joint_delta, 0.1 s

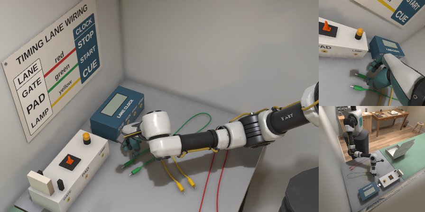R joints 10 33 94 -1 -89 78, 441 -514 55, 9 4 -99, 22 -97 -1, 24, tips 15 27 124, 24 66 125, 6 66 125, -10 40 66, -21 39 59. Torso joints 359. Base. Camera 637 320 1052, -24 -69 -68, -95 33 1

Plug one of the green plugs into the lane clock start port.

R504498496499501498499t500500500i500500500m500500500r500500500l500500500 B500500500
